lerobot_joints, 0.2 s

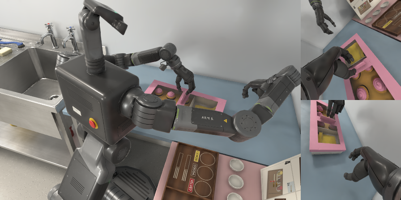R joints 75 58 -50 57 103 -92 -67, 520 -449 172, 0 0 -100, 42 91 0, 54, tips 14 12 124, 24 82 126, 6 81 125, -10 40 66, -21 39 60. L joints 66 5 -60 94 64 -77 -2, 413 -145 135, 1 -3 -100, -22 98 -3, 25, tips 15 -27 124, 23 -67 125, 6 -67 125, -10 -40 66, -21 -39 60. Torso joints 319. Base. Camera -394 -568 857, 58 47 -66, 63 -77 1
{"right_j1.pos": 74.6, "right_j2.pos": 58.0, "right_j3.pos": -50.2, "right_j4.pos": 57.3, "right_j5.pos": 103.0, "right_j6.pos": -92.3, "right_j7.pos": -66.7, "right_grip.pos": 57, "right_thumb_x.pos": 14.4, "right_thumb_y.pos": 11.9, "right_thumb_z.pos": 124.4, "right_index_x.pos": 23.5, "right_index_y.pos": 81.6, "right_index_z.pos": 125.7, "right_middle_x.pos": 6.0, "right_middle_y.pos": 81.0, "right_middle_z.pos": 125.4, "right_ring_x.pos": -9.7, "right_ring_y.pos": 40.0, "right_ring_z.pos": 66.1, "right_little_x.pos": -21.5, "right_little_y.pos": 39.4, "right_little_z.pos": 59.5, "left_j1.pos": 65.8, "left_j2.pos": 4.6, "left_j3.pos": -60.3, "left_j4.pos": 93.6, "left_j5.pos": 64.3, "left_j6.pos": -77.4, "left_j7.pos": -1.6, "left_grip.pos": 26, "left_thumb_x.pos": 14.8, "left_thumb_y.pos": -26.7, "left_thumb_z.pos": 124.2, "left_index_x.pos": 23.4, "left_index_y.pos": -66.9, "left_index_z.pos": 125.1, "left_middle_x.pos": 6.4, "left_middle_y.pos": -66.7, "left_middle_z.pos": 125.2, "left_ring_x.pos": -9.8, "left_ring_y.pos": -39.9, "left_ring_z.pos": 66.1, "left_little_x.pos": -21.2, "left_little_y.pos": -38.9, "left_little_z.pos": 59.7, "t1.pos": 319.2, "forward.pos": 0.0, "left.pos": 0.0, "turn_left.pos": 0.0}

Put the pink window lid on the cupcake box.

{"right_j1.pos": 74.5, "right_j2.pos": 58.1, "right_j3.pos": -50.2, "right_j4.pos": 57.4, "right_j5.pos": 103.0, "right_j6.pos": -92.3, "right_j7.pos": -66.6, "right_grip.pos": 56, "right_thumb_x.pos": 14.5, "right_thumb_y.pos": 11.7, "right_thumb_z.pos": 124.4, "right_index_x.pos": 23.5, "right_index_y.pos": 81.8, "right_index_z.pos": 125.7, "right_middle_x.pos": 6.0, "right_middle_y.pos": 81.2, "right_middle_z.pos": 125.4, "right_ring_x.pos": -9.7, "right_ring_y.pos": 39.9, "right_ring_z.pos": 66.2, "right_little_x.pos": -21.2, "right_little_y.pos": 38.9, "right_little_z.pos": 59.4, "left_j1.pos": 68.3, "left_j2.pos": 5.6, "left_j3.pos": -58.1, "left_j4.pos": 100.2, "left_j5.pos": 66.3, "left_j6.pos": -82.3, "left_j7.pos": 4.0, "left_grip.pos": 26, "left_thumb_x.pos": 14.9, "left_thumb_y.pos": -26.4, "left_thumb_z.pos": 124.3, "left_index_x.pos": 23.4, "left_index_y.pos": -67.0, "left_index_z.pos": 125.1, "left_middle_x.pos": 6.3, "left_middle_y.pos": -66.5, "left_middle_z.pos": 125.2, "left_ring_x.pos": -9.8, "left_ring_y.pos": -39.9, "left_ring_z.pos": 66.0, "left_little_x.pos": -21.0, "left_little_y.pos": -38.9, "left_little_z.pos": 59.7, "t1.pos": 319.2, "forward.pos": 0.0, "left.pos": 0.0, "turn_left.pos": 0.0}
